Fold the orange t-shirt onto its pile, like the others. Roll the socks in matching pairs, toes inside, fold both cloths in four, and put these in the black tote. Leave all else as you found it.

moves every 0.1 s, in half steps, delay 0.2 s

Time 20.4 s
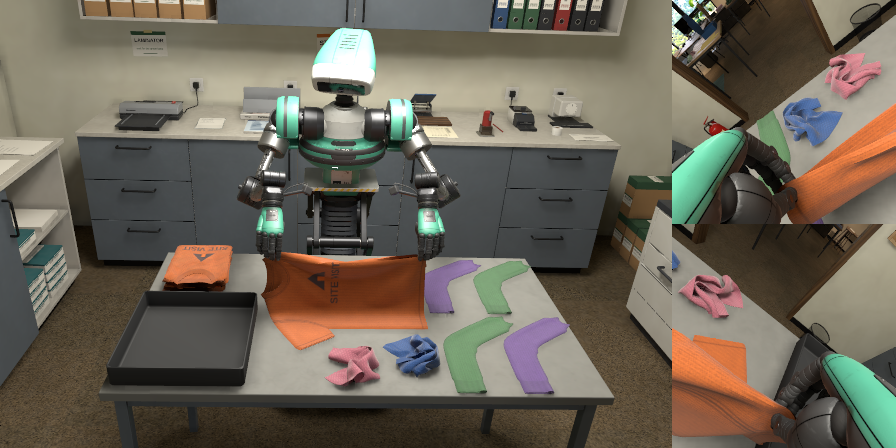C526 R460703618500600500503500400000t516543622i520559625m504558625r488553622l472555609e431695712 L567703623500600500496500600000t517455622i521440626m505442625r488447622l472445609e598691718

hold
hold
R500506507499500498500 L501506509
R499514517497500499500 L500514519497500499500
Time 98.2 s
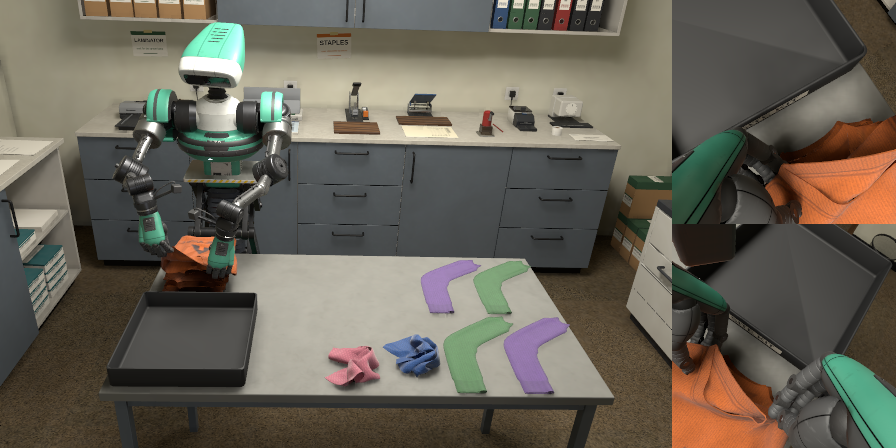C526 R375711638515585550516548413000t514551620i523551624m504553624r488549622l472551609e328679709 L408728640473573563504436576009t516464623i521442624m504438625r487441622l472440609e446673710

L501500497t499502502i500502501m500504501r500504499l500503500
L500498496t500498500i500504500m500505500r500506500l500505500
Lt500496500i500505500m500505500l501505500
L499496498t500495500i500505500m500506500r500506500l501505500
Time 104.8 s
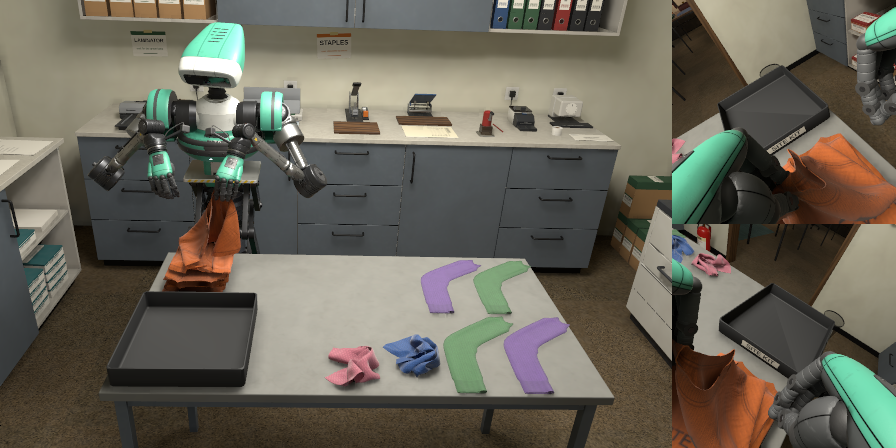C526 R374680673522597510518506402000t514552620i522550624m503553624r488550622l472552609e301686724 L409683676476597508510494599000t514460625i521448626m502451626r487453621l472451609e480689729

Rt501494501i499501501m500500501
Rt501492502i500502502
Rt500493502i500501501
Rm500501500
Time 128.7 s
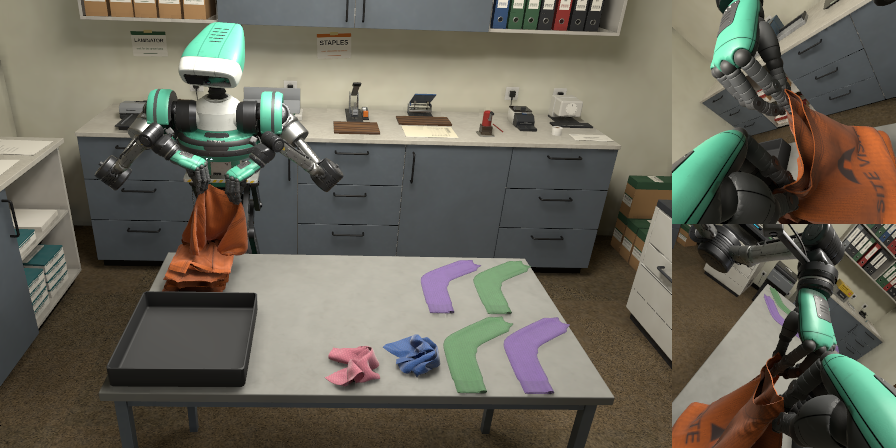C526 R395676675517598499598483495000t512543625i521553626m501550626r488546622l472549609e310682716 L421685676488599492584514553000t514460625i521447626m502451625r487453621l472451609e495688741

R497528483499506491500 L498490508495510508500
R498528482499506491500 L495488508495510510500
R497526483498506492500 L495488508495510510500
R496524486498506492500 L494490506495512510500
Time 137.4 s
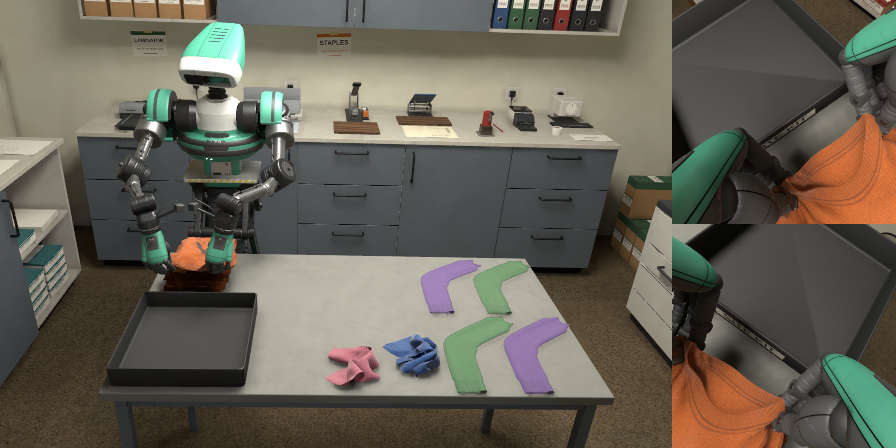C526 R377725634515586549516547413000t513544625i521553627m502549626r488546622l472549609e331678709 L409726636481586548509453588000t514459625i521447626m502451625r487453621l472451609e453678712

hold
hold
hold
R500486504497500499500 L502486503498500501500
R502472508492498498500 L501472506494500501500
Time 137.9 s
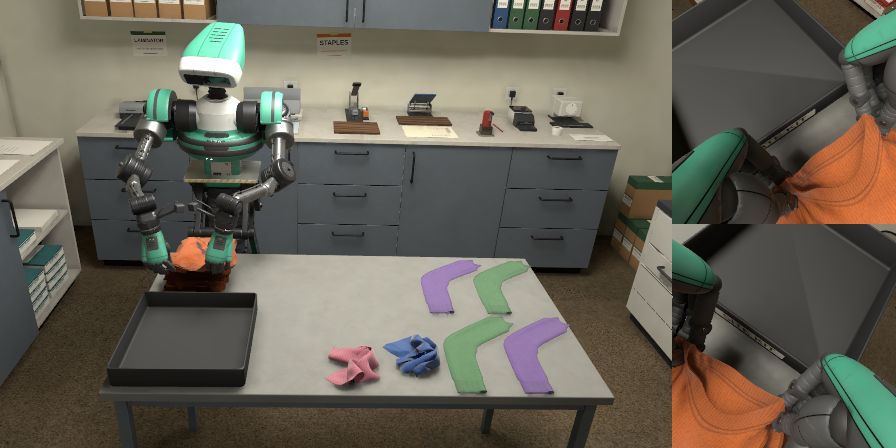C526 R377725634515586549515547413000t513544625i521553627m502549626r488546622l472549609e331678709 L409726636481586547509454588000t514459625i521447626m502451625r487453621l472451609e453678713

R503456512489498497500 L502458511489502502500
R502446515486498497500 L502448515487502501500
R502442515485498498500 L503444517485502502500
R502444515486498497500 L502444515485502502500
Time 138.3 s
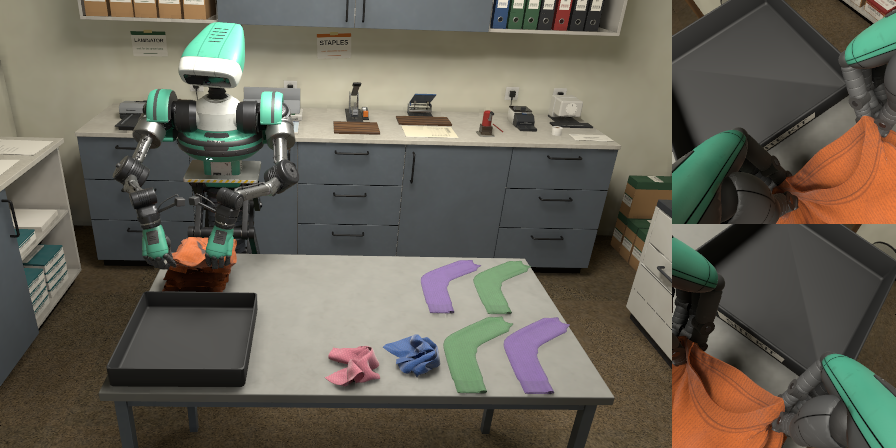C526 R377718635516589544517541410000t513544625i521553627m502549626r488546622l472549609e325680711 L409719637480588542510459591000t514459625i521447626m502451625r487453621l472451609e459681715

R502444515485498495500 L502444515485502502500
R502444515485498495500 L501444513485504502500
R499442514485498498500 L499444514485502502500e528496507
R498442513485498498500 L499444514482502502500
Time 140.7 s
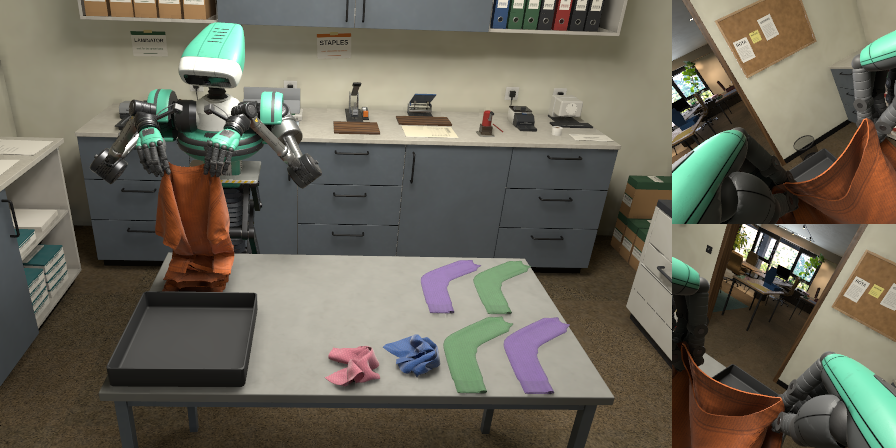C526 R378646642531590469520462410000t513543625i521553626m502549626r488546622l472549609e309673712 L409647644471590466512538592000t514459625i521447626m502451625r487453621l472451609e475674717

R500444496481500495500 L500444496482500504500
R500446496482500497500 L500446496482500504500
R500446496483500496500 L501444497482500502500
R500446496483500496500 L502444496482500502500e503478493
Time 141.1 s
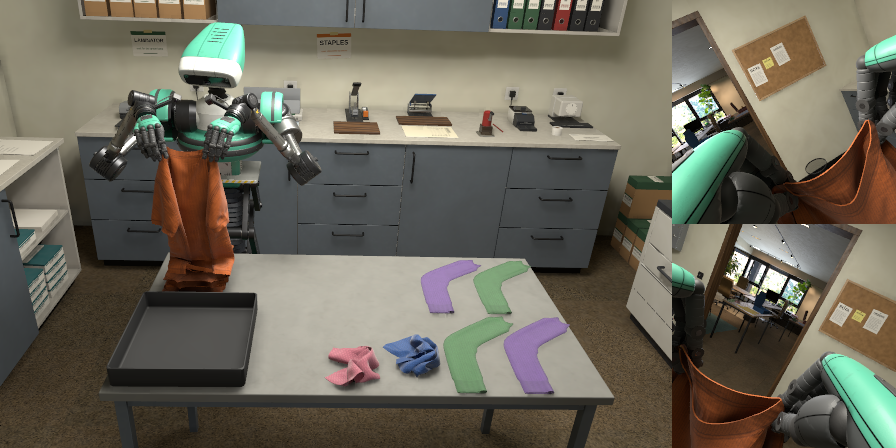C526 R378636641534585459519451415000t513543625i521553626m502549626r488546622l472549609e309671711 L409637642469585456511549587000t514459625i521447626m502451625r487453621l472451609e475671715

R500446493483500496500 L501446494483500503500
R500444493483500496500 L500446493483500503500
R500444493483500496500 L500444493483500503500
R500446493483500496500 L500446493482500502500
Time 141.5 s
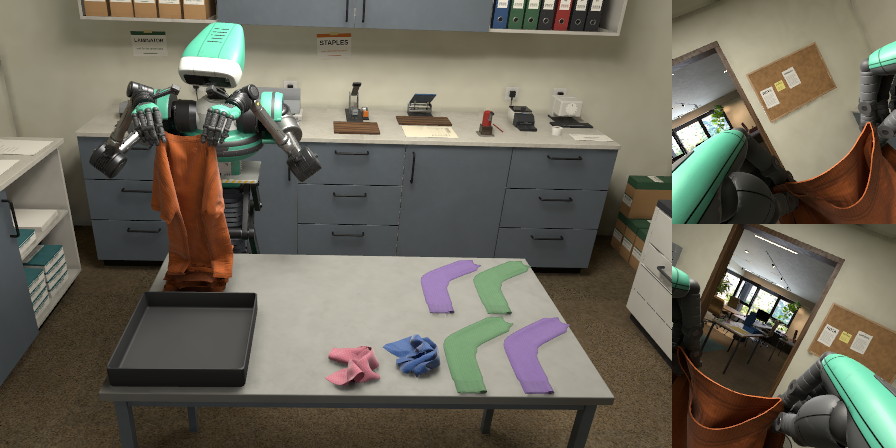C526 R378622639536577448517439422000t513543625i521553626m502549626r488546622l472549609e311667709 L410623641468577445510561579000t514459625i521447626m502451626r487453621l472451609e474666713

R500446493483500496500 L501446494482500502500
R500448493483500496500 L503448493483500503500
R499458494486500497500 L501458494488500503500t505466483
R500472496489500497500 L500472496491500501500
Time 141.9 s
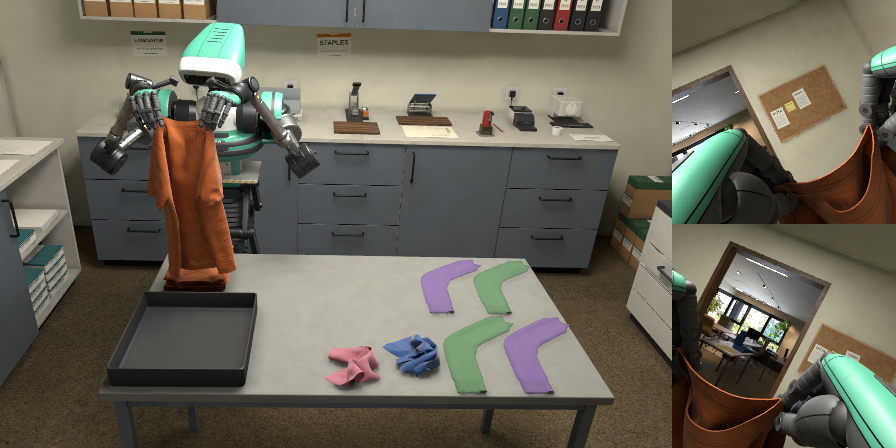C526 R378610637538570439516430430000t513543625i521553626m502549626r488546622l472549609e312663707 L410611639467569436509570570000t514459625i521447626m502451626r487453621l472451609e473663712

R500484500 L499486498
R500494500 L500494500
L500498500498500501500
hold
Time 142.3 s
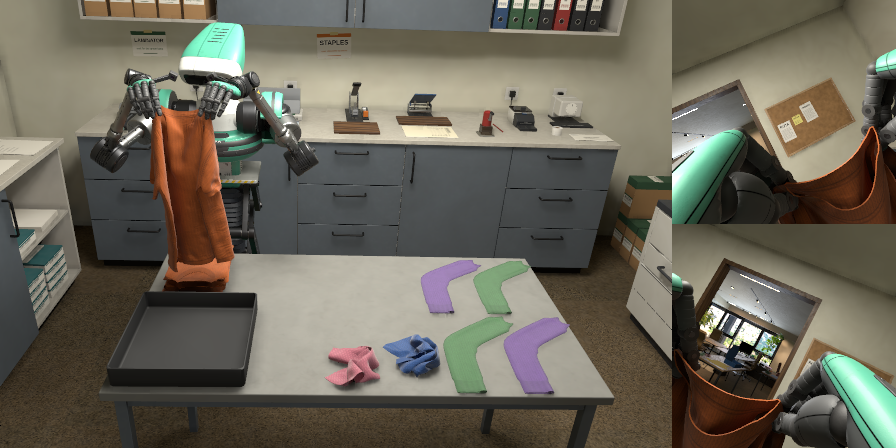C526 R378605636539565435515426435000t513543625i521553626m502549626r488546622l472549609e313662707 L410606637466565432509574567000t514459625i521447626m502451626r487453621l472451609e473661711

hold
hold
hold
hold
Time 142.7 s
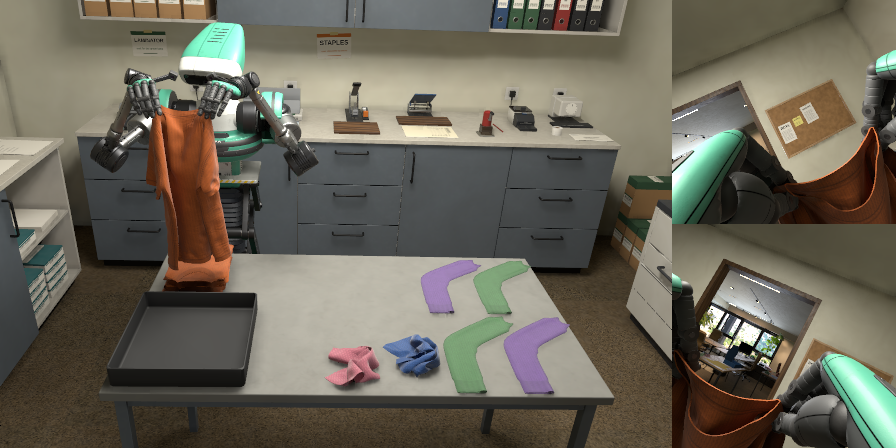C526 R378605636539565435515426435000t513543625i521553626m502549626r488546622l472549609e313662707 L410606637466565432509575566000t514459625i521447626m502451626r487453621l472451609e473662711

hold
hold
hold
hold
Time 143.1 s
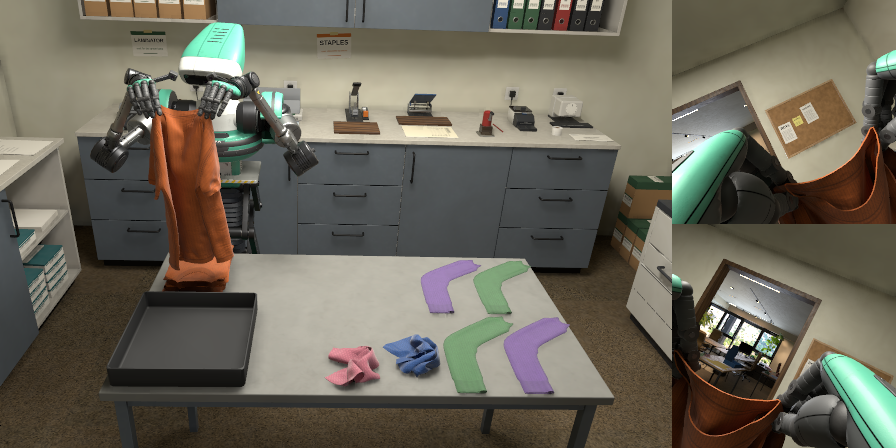C526 R378605636539565435515426435000t513543625i521553626m502549626r488546622l472549609e313662707 L410606637466565432509575566000t514459625i521447626m502451626r487453621l472451609e473662711

hold
hold
hold
hold
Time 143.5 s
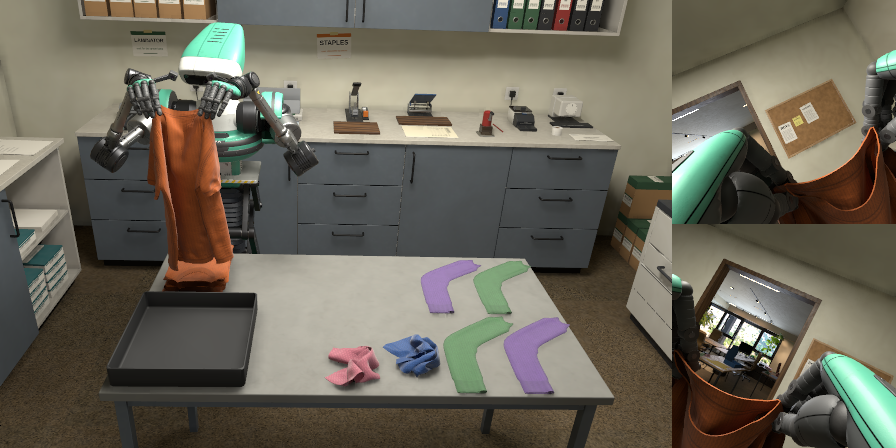C526 R378605636539565435515426435000t513543625i521553626m502549626r488546622l472549609e313662707 L410606637466565432509575566000t514459625i521447626m502451626r487453621l472451609e473662711

B500502500
B501508500
B503517500
B505527500
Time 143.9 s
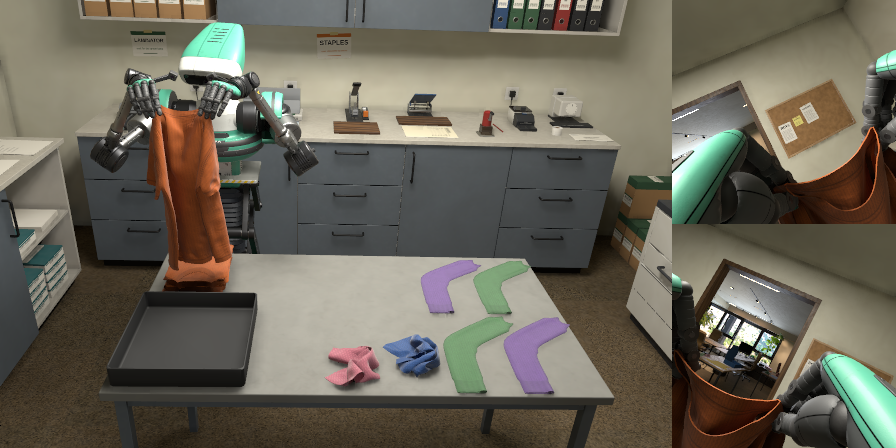C526 R378605636539565435515426435000t513543625i521553626m502549626r488546622l472549609e313662707 L410606637466565432509575566000t514459625i521447626m502451626r487453621l472451609e473662711

B507537500
B508545500
B509551500
B510556500
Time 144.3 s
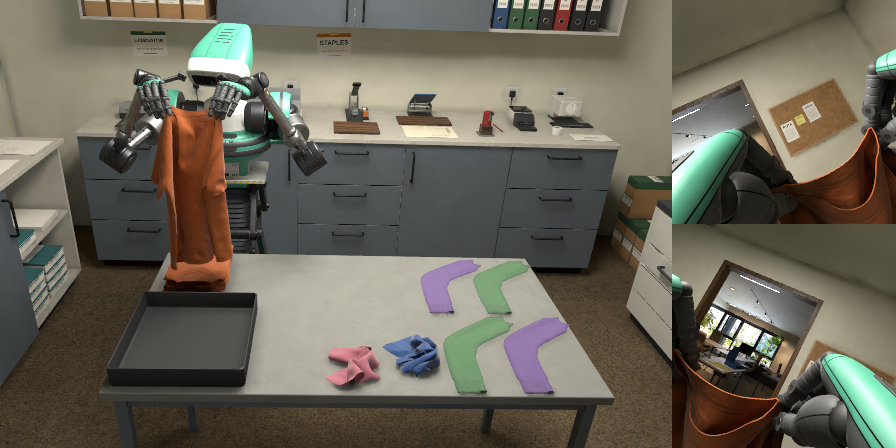C526 R391605634539565435514426435000t513543625i521553626m502549626r488546622l472549609e329662705 L422606636466565432509575566000t514459625i521447626m502451626r487453621l472451609e489662709

B511561500
B511565500
B511567501
L506500501 B511567501
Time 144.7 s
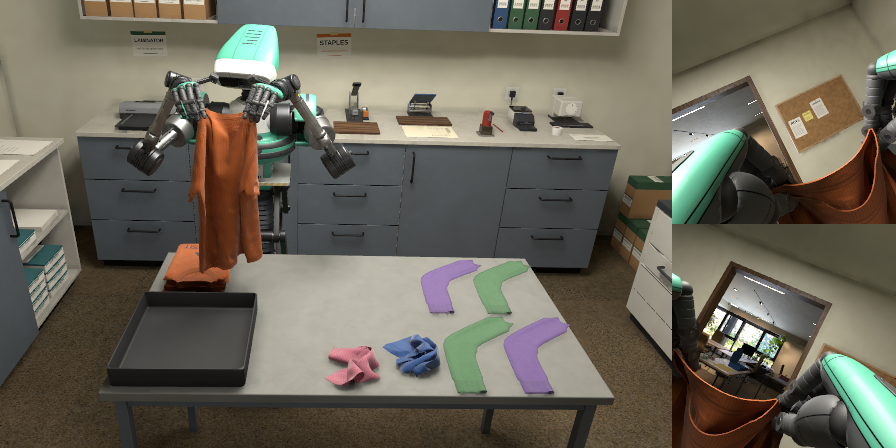C526 R412605631539565435514426435000t513543625i521553626m502549626r488546622l472549609e348662702 L444606632466565432509575566000t514459625i521447626m502451626r487453621l472451609e507662706

B512566500
B512563500
B511560500
B509555500
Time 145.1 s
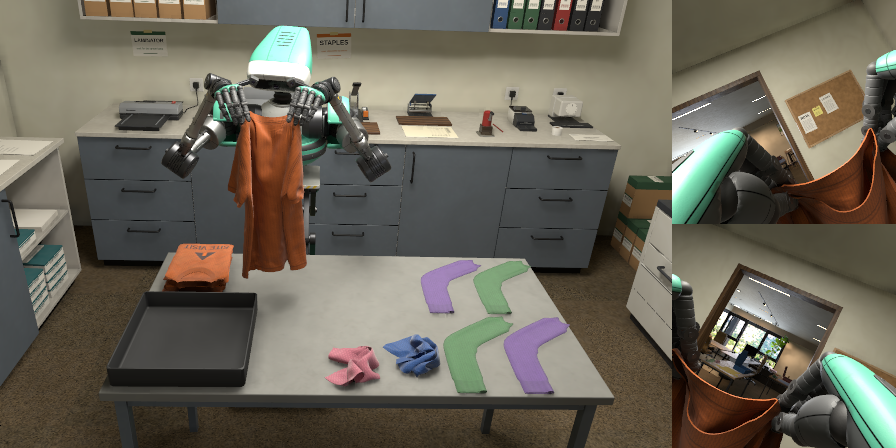C526 R443605627539565435515426435000t513543625i521553626m502549626r488546622l472549609e377662698 L475606629466565432508575566000t514459625i521447626m502451626r487453621l472451609e537662702

B508549500
B507542500
B506534500
B504525500
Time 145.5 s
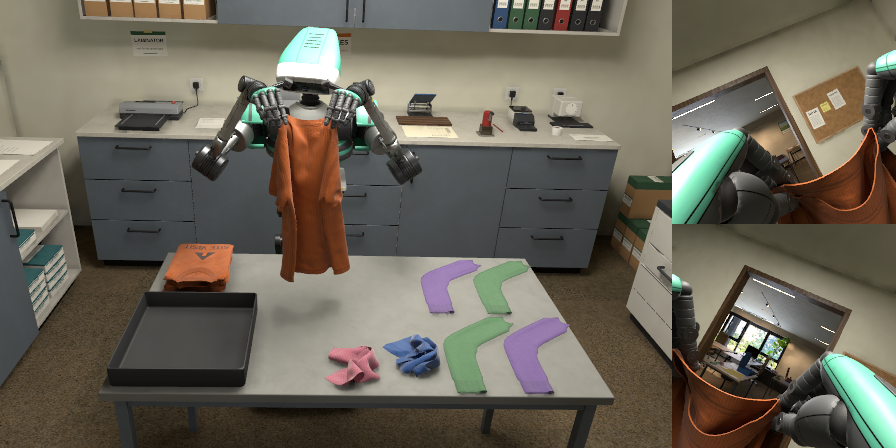C526 R470605623539565435515426435000t513543625i521553626m502549626r488546622l472549609e405662694 L501606625466565432508575566000t514459625i521447626m502451626r487453621l472451609e565662698

B503515501
B501506500
hold
hold
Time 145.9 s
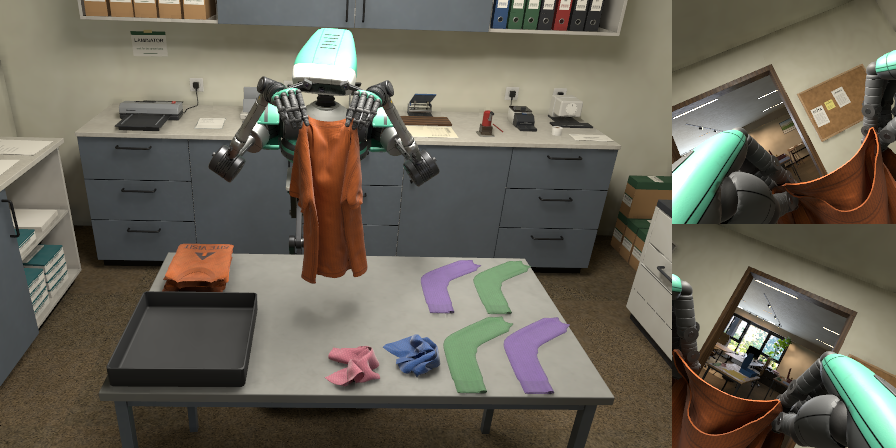C526 R480605621539565435515426435000t513543625i521553626m502549626r488546622l472549609e413662693 L511606623466564432508575566000t514459625i521447626m502451626r487453621l472451609e573662697

hold
hold
hold
hold
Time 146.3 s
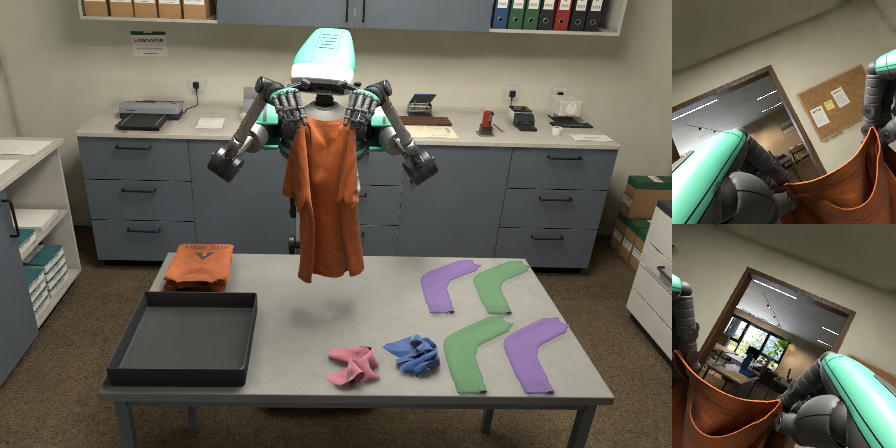C526 R477605622539565435514426435000t513543625i521553626m502549626r488546622l472549609e413662693 L509606624466565432509575566000t514459625i521447626m502451626r487453621l472451609e572662698

hold
hold
hold
hold
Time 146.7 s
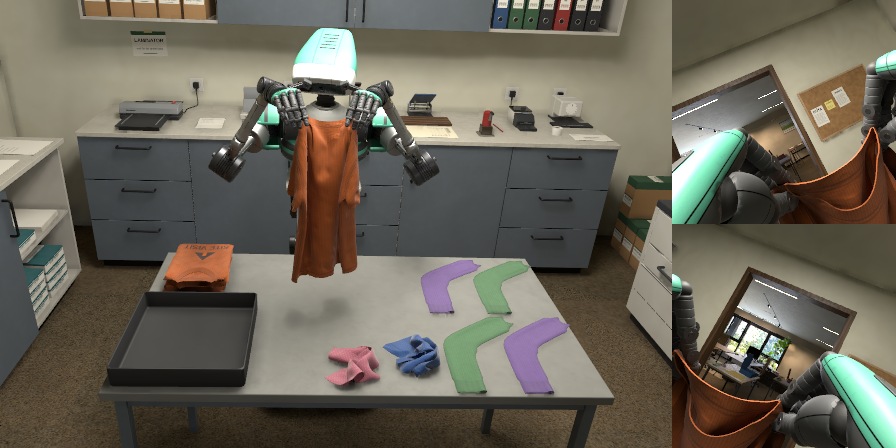C526 R478605622539565435515426435000t513543625i521553626m502549626r488546622l472549609e413662693 L510606624466565432509575566000t514459625i521447626m502451626r487453621l472451609e573662698

hold
hold
hold
R501502490 L501502490
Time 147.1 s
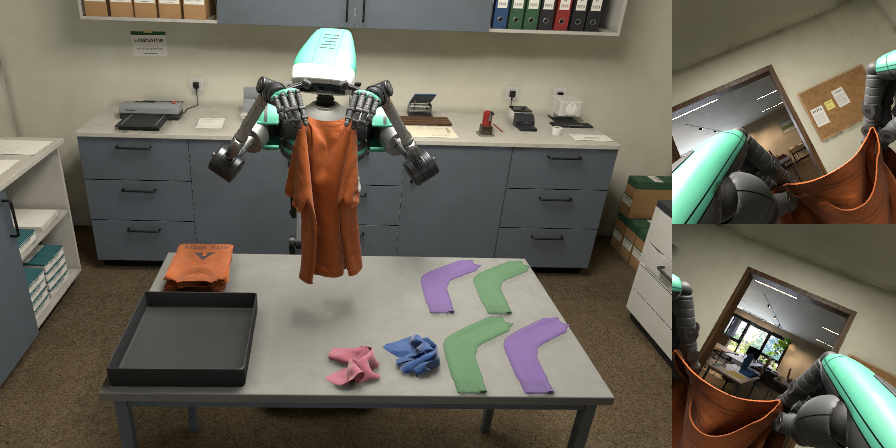C526 R478605622539565435515426435000t513543625i521553626m502549626r488546622l472549609e413662693 L510606624466565432509575566000t514459625i521447626m502451626r487453621l472451609e572662698

R503506477497500499500 L503506477498500501500
R506512464 L506512464497500499500
R508516455497500499500 L508514455496500500500
R507518454496500498500 L508516455
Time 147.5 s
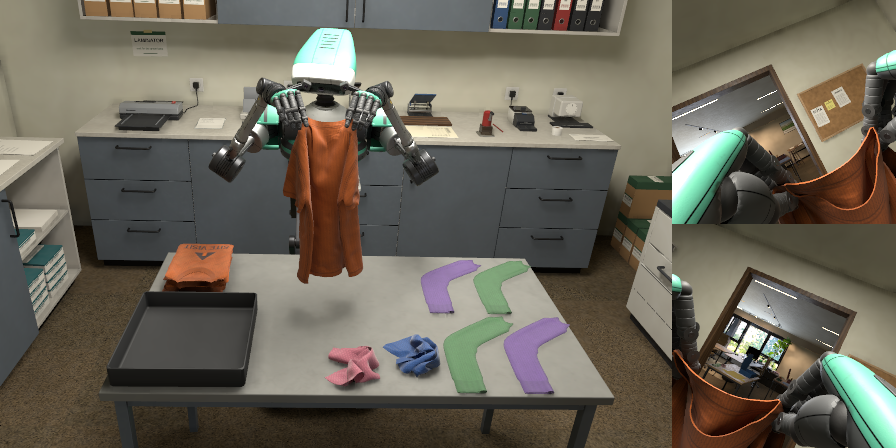C526 R478605620539565434515425435000t513543625i521552626m502549626r488546622l472549609e413662693 L510606621466564431508575566000t514459625i521447626m502451626r487453621l472451609e572662697

R506518456494500499500 L506516456496500500500
R505516459 L505516459496498500500
R505516462496500500500 L505516462496498500500
R504516465494500499500 L504516465496500500500
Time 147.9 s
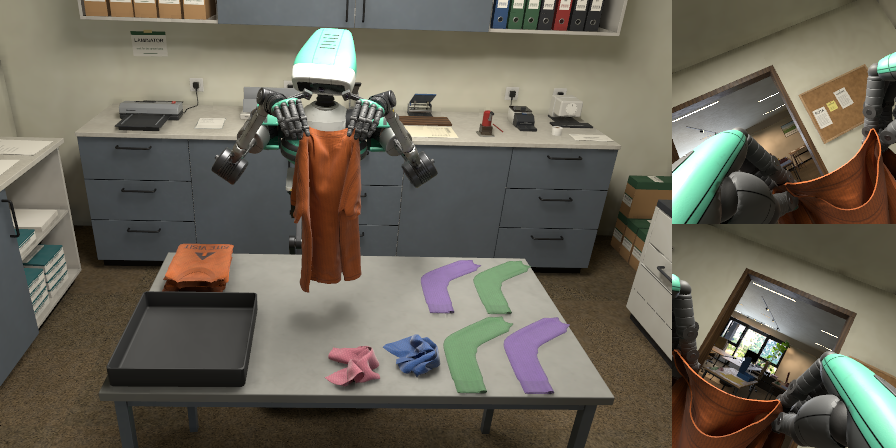C526 R480609610540563433514424437000t513543625i521552626m502549626r488546622l472549609e416664692 L512610612466563430509576564000t514459625i521447626m502451626r487453621l472451609e571664697

R502518466 L505516466496500500500
R503518467496500498500 L503516467
R503518470494500499500 L502516468496500500500
R500518469 L503516470
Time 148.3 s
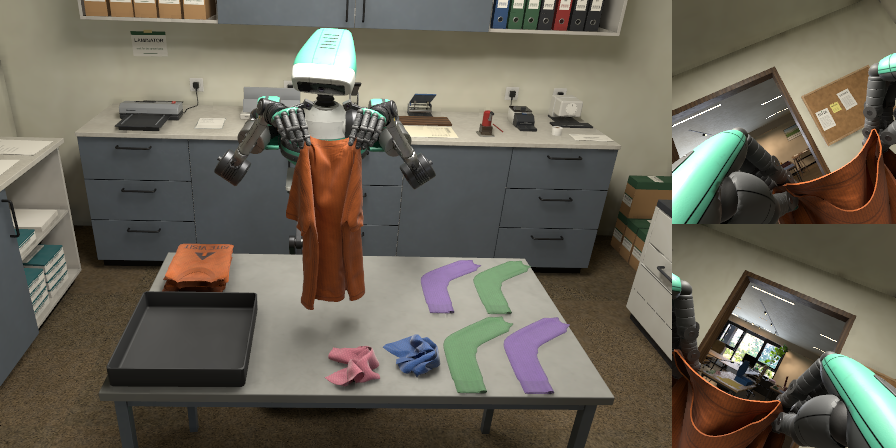C526 R481613600540561431514422439000t513543625i521552626m502549626r488546622l472549609e418665692 L513614602466560428508578562000t514459625i521447626m502451626r487453621l472451609e569665697

R500518469497500499500 L503518470497498502500
R503518470497500499500 L502518468497498502500
R504520472497500499500 L501520471496500500500
R501520476496500498500 L501520476
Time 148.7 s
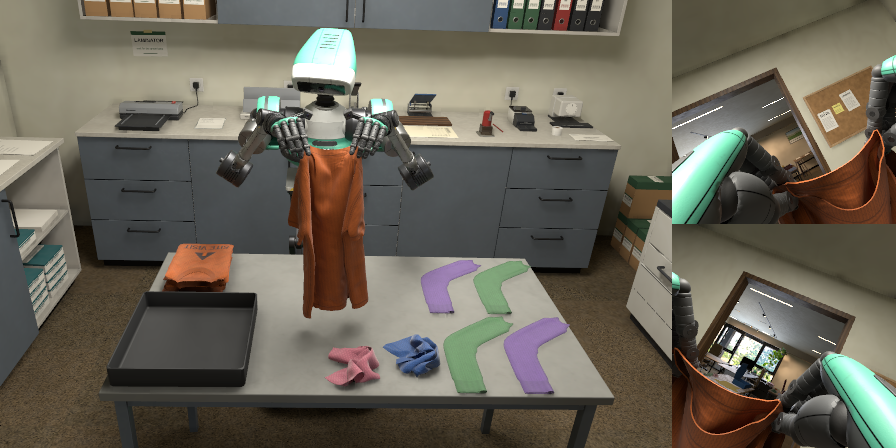C526 R481617594541559430514420441000t513543625i521552626m502549626r488546622l472549609e420666692 L513618596466558426507580560000t514459625i521447626m502451626r487453621l472451609e568666697

R499520479496500498500 L502520480496500500500
R499522487 L501520486
R500522493497500499500 L500522493
R500526500498502501500 L500526500
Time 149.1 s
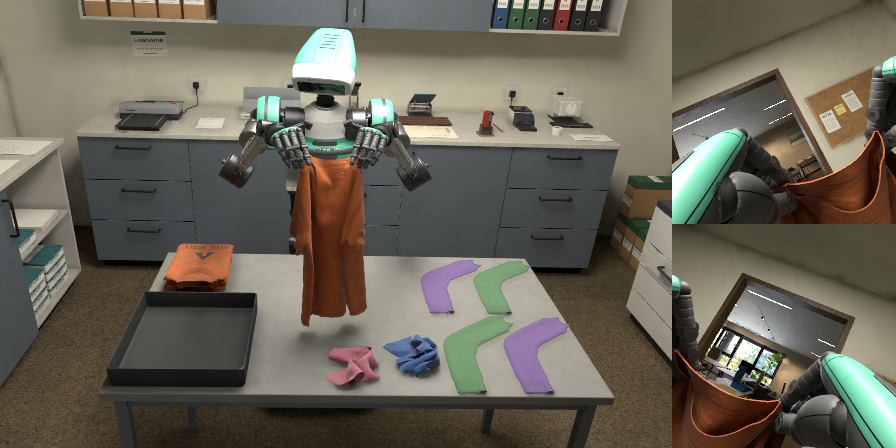C526 R481622588541557429513419443000t513543625i521552626m502549626r488546622l472549609e421667692 L513622590466556425507581558000t514459625i521447626m502451626r487453621l472451609e567668697

R499528506501502502500 L501528506503500501500
R499530510506500501500 L500530512504500500500
R499532514 L499534514504500500500
R499534517504500500500 L498536515504500500500
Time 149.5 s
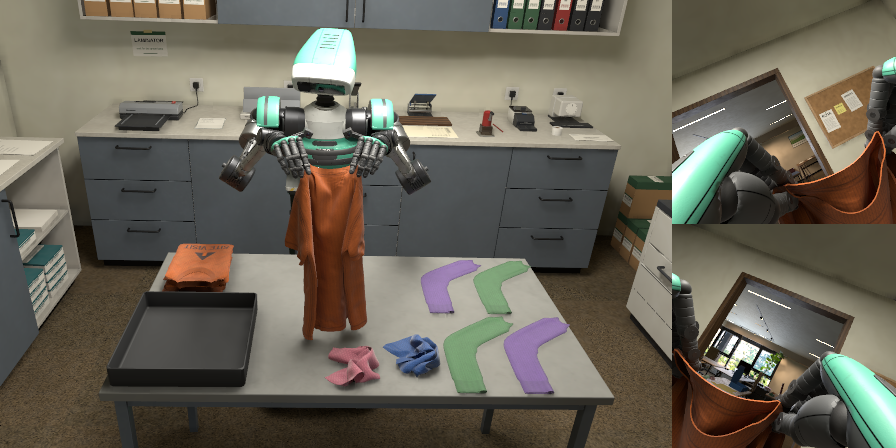C526 R481627588540557428513419443000t513543625i521552626m502549626r488546622l472549609e421670693 L513628590466557425507581558000t514459625i521447626m502451626r487453621l472451609e567671698

R499536517506500501500 L499534517506500499500
R499536522507500503500 L498534520506500499500
R499536524508500502500 L499536524509500499500e517518516
R499536529508500502500 L499536529509500499500
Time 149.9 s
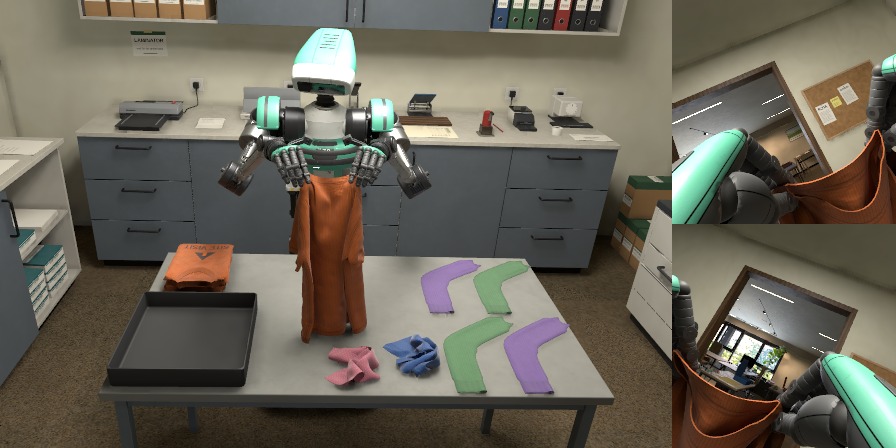C526 R481634591540560430513421440000t513543625i521552626m502549626r488546622l472549609e419675695 L513635593466560427508579561000t514459625i521447626m502451626r487453621l472451609e569676701

R499536533508498502500 L498536534509500499500
R500536538508498502500e477522519 L497538537509500499500
R496536540508500502500 L498538539508500498500
R497538542508500502500 L497538542508502498500
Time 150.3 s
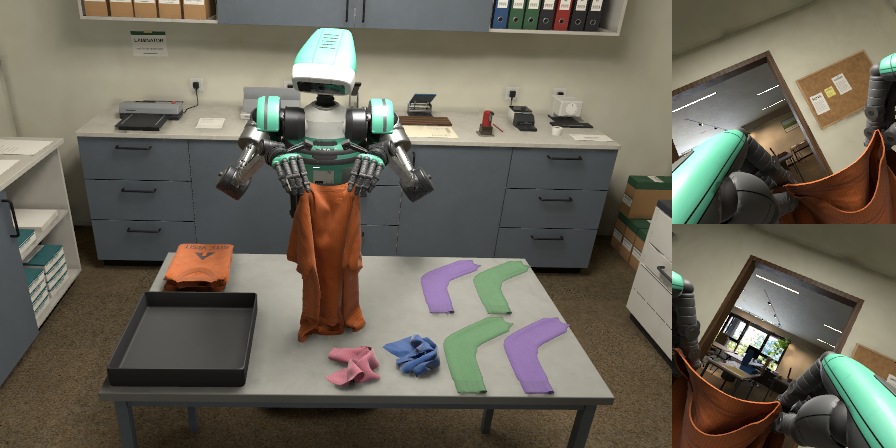C526 R481643597539564434515425436000t513543625i521552626m502549626r488546622l472549609e416681699 L513643599467564431508575566000t514459625i521447626m502451626r487453621l472451609e572680704

R498538543508500502500 L498538543509502499500
R498538543508500502500 L498538543509500499500
R498538543508500502500 L497538544509500499500
R497538542508500502500 L497538542509500499500
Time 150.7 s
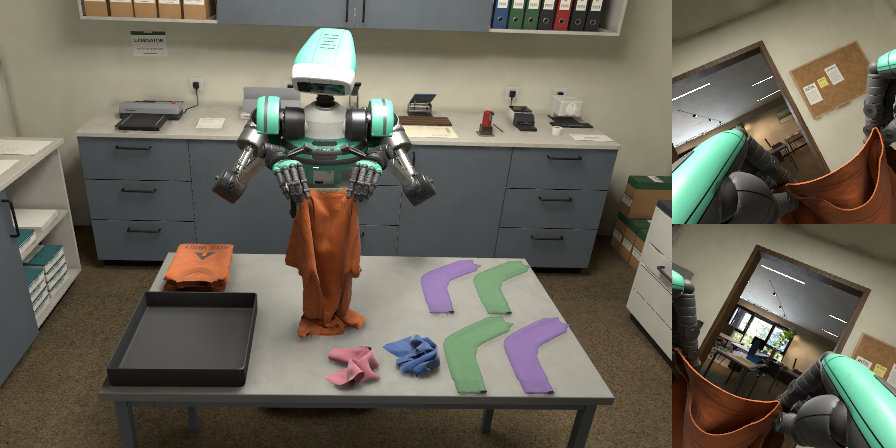C526 R480651606539568438515429431000t513543625i521553626m502549626r488546622l472549609e412686704 L512652608467568435509571570000t514459625i521447626m502451626r487453621l472451609e575686710

R498536539509500504500 L496538540509500499500
R498536539511500503500 L498536539511500498500
R498536539510498501500 L499536536511500498500
R497538537508498502500 L497536537509500499500
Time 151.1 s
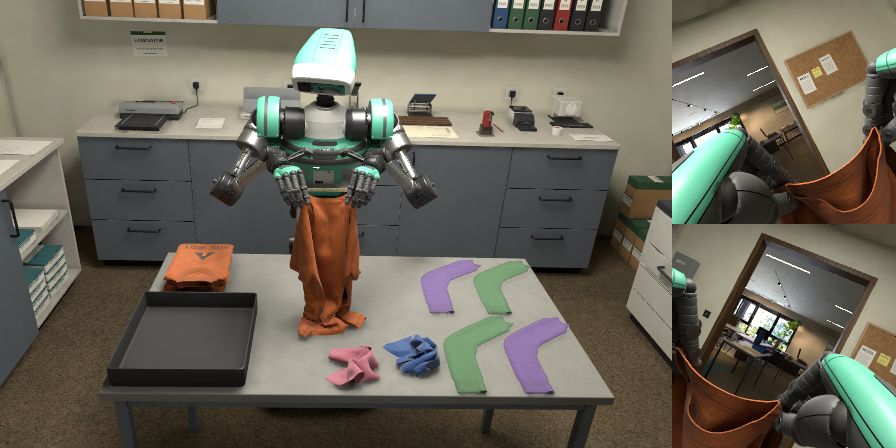C526 R480660615537573442516434427000t513543625i521553626m502549626r488546622l472549609e409691710 L512661618468572439509566574000t514459625i521447626m502451626r487453621l472451609e578691715

R497536537509500504500 L498536539509502499500
R498536539511500503500 L498536539511502498500
R500536538510500501500 L497536537511500498500
R499536536508500502500 L497536537511500498500e515508524
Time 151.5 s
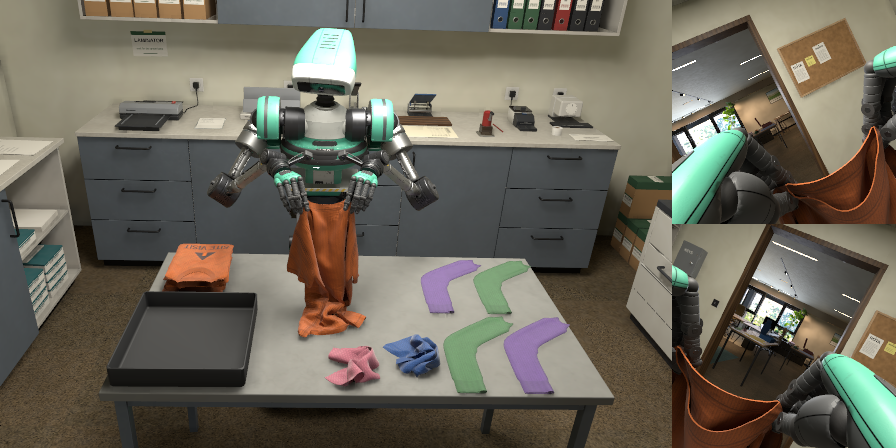C526 R479668624536577448518439423000t513543625i521553626m502549626r488546622l472549609e405695715 L511669626468577444510561579000t514459625i521447626m502451626r487453621l472451609e580695721

R498536539509500504500 L498536539511500498500
R498536539511500503500 L498536539509500499500
R499536536511500503500 L497536537509500499500
R499528529e484504517 L497528530508500498500
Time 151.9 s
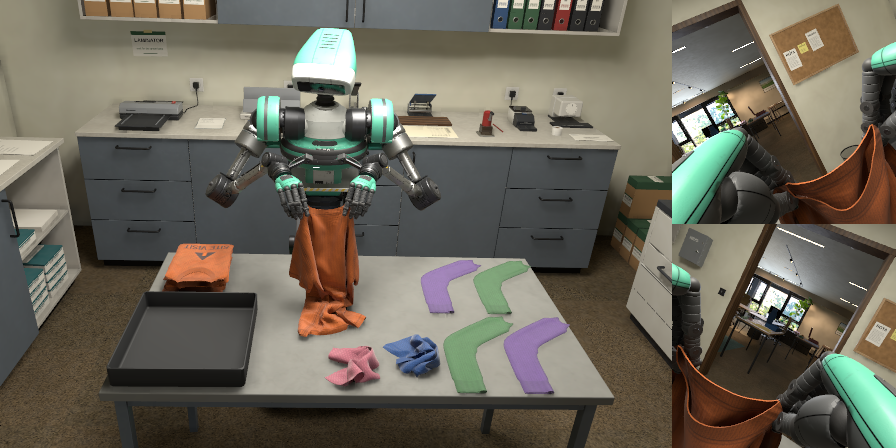C526 R479677633535581454518446418000t513543625i521553626m502549626r488546622l472549609e402698722 L511678635469582451511554583000t514459625i521447626m502451626r487453621l472451609e583698728

R499518522506500501500e487500513 L498520520506500499500
R499510510e494500506 L499510510
hold
hold
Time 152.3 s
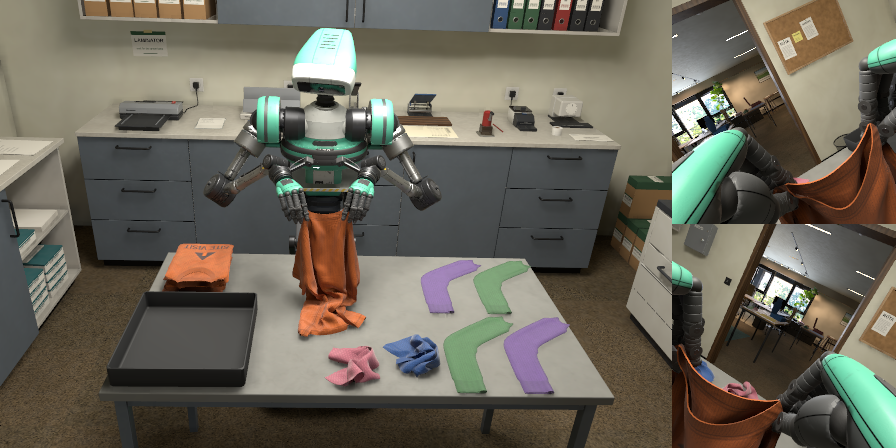C526 R479683639534584457519450416000t513543625i521553626m502549626r488546622l472549609e400699725 L511683641470584455511550586000t514459625i521447626m502451626r487453621l472451609e584699731

R500498500
hold
hold
hold
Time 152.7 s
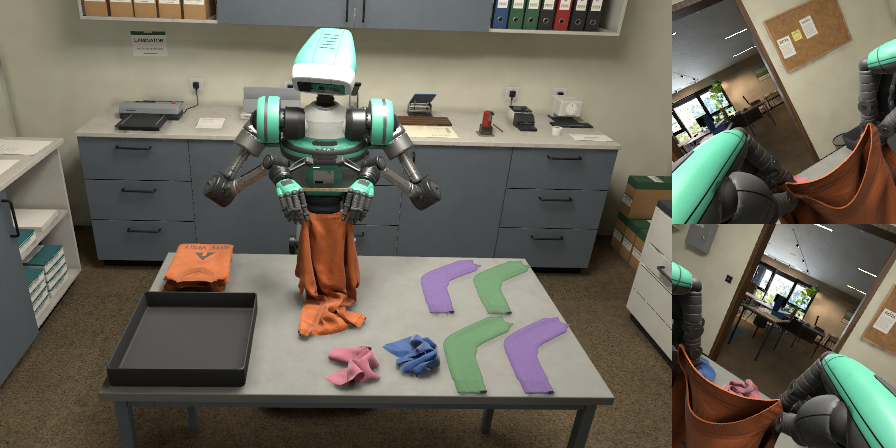C526 R479683639534584458519450415000t513543625i521553626m502549626r488546622l472549609e400699725 L511684641470584455511550586000t514459625i521447626m502451626r487453621l472451609e585699731

R498498501
hold
hold
hold
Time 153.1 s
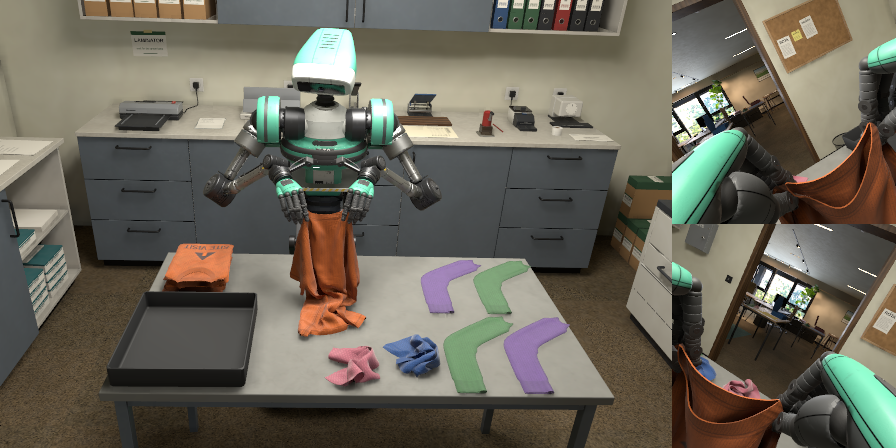C526 R479683639534584458519450415000t513543625i521553626m502549626r488546622l472549609e400699725 L511684641470584455511550586000t514459625i521447626m502451626r487453621l472451609e585699731

hold
hold
hold
hold
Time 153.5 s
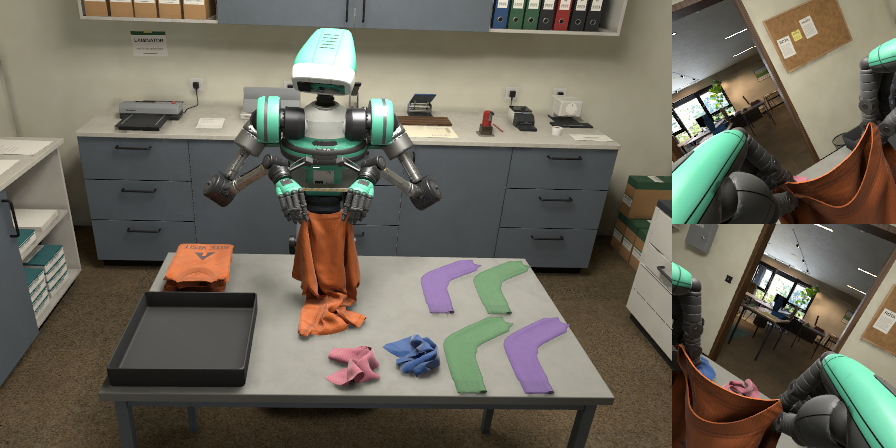C526 R479683639534584458519450415000t513543625i521553626m502549626r488546622l472549609e400699725 L511684641470584455511550586000t514459625i521447626m502451626r487453621l472451609e585699731

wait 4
R501498497 L500500496 B498499500
R500498493 L500500493 B496499500
R499500491 L499498491 B495500500
R501498490 L500498488 B494500500
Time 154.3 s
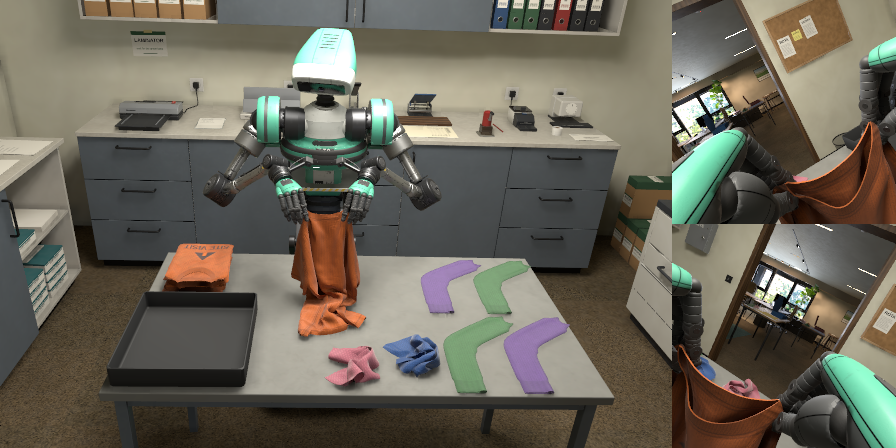C526 R479683639534584458519450415000t513543625i521553626m502549626r488546622l472549609e400699725 L511684641470584455511550586000t514459625i521447626m502451626r487453621l472451609e584699731

R502498485 L502498485 B492500501
R502500480 L502498480 B490499501
R499500479 L501498478 B489499501
R498498478 L500498477 B488499500
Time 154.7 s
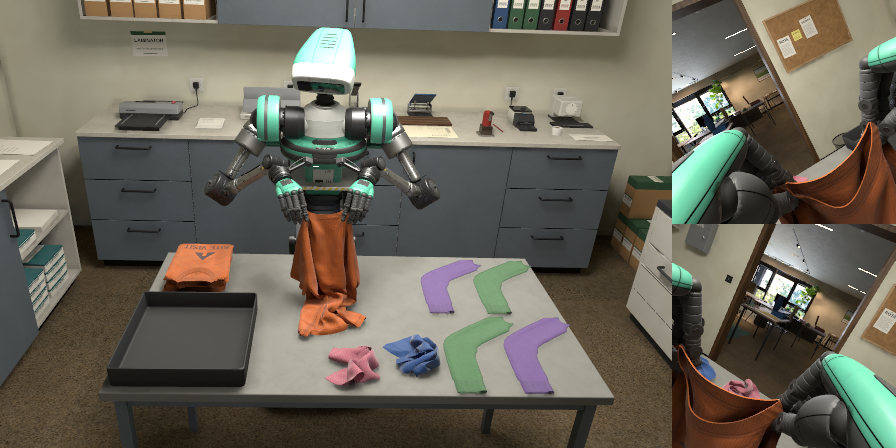C526 R479683639534584458519450415000t513543625i521553626m502549626r488546622l472549609e401698727 L511684641470584455511550586000t514459625i521447626m502451626r487453621l472451609e583699733

R500498474 L500498474 B486500500
R504498472 L502500473 B485500501
R502500473 L502500473500502500500 B485499501
R501498471 L503498470 B485499501
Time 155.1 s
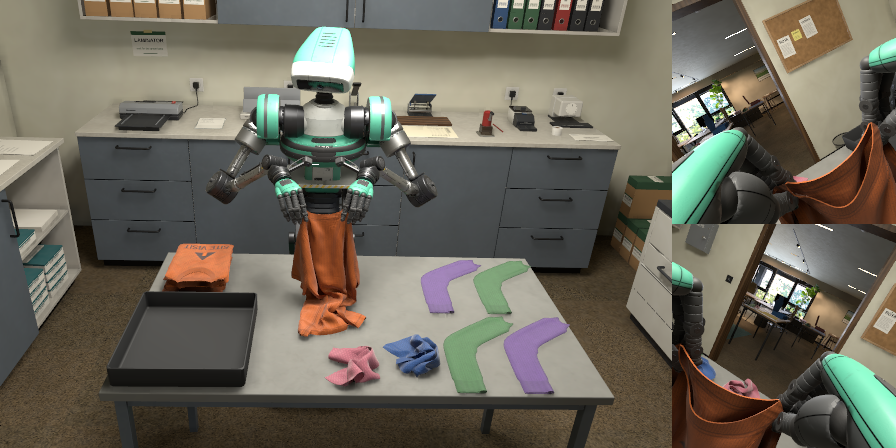C526 R479683639534584458519450415000t513543625i521553626m502549626r488546622l472549609e402697729 L511684641470584455511550586000t514459625i521447626m502451626r487453621l472451609e581698736

R499500468 L501498467 B484499501
R501500467 L500500465 B483499501
R502498468 L501498467 B483499501
R500498469500502500500 L502498468 B484500501
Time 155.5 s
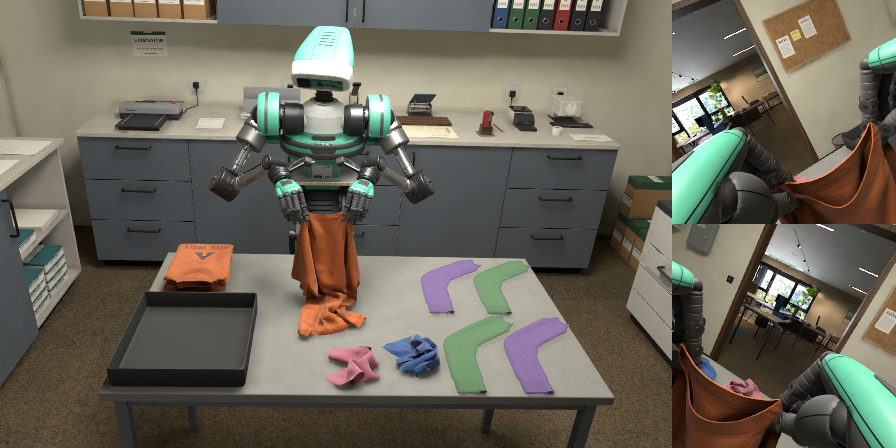C526 R478683639534584458519450415000t513543625i521553626m502549626r488546622l472549609e404696732 L511684641470584455511550586000t514459625i521447626m502451626r487453621l472451609e579696738

R502498468 L502500468 B484500501
R503500467 L502500468 B484499501
R500500469 L502498468 B484499501
R499500472 L499498472 B485499501
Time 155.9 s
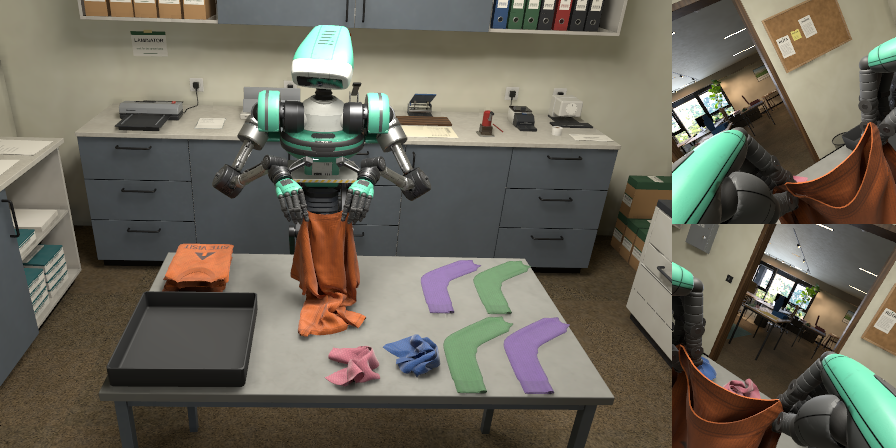C526 R479683639534584458519450415000t513543625i521553626m502549626r488546622l472549609e407694736 L511684641470584455511550586000t514459625i521447626m502451626r487453621l472451609e575694743

R500498474 L500498474 B486499500
R501498476 L501498476 B487499501
R500498477 L501500476 B489500501
R501500478 L501500478 B490500501
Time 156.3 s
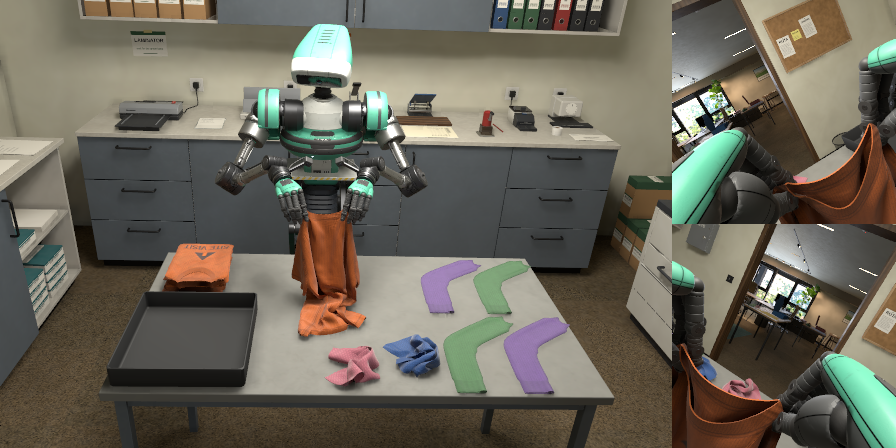C526 R478683639534584458519450415000t513543625i521553626m502549626r488546622l472549609e409692739 L510683641470584455511550586000t514459625i521447626m502451626r487453621l472451609e573692746

R501500483 L502500480 B491500500
R501500486 L501500486 B492500500
R498500489 L499500491 B494500500
R500500493 L500498493 B496499500
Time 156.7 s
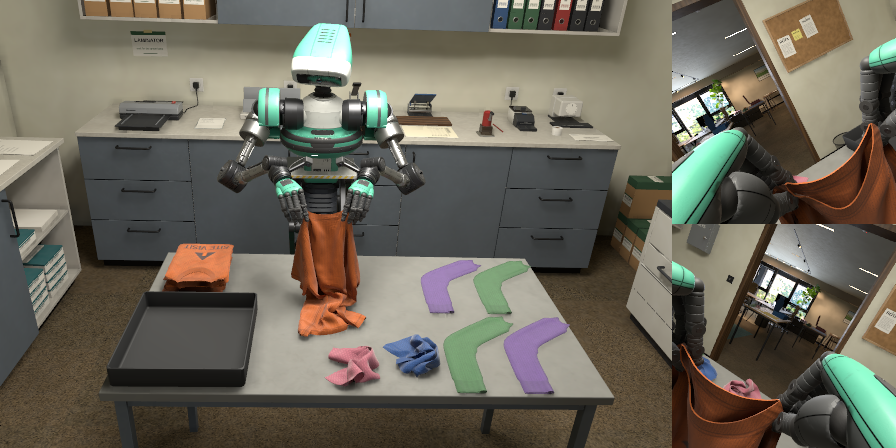C526 R479683639534584458519450415000t513543625i521553626m502549626r488546622l472549609e410691741 L511684641470584455511550586000t514459625i521447626m502451626r487453621l472451609e571691748

R501500494 B498499500
L500500496
L499500498500502500500
hold
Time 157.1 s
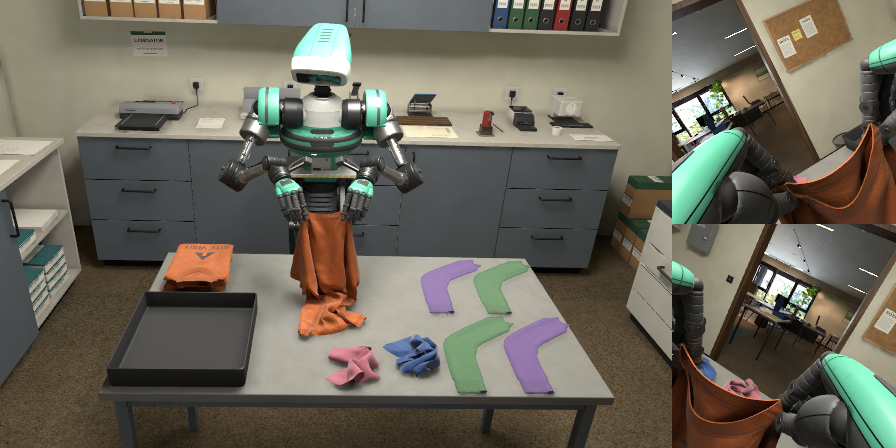C526 R478683639534584458519450415000t513543625i521553626m502549626r488546622l472549609e410691741 L510684641470584455511550586000t514459625i521447626m502451626r487453621l472451609e570691748

hold
hold
hold
hold
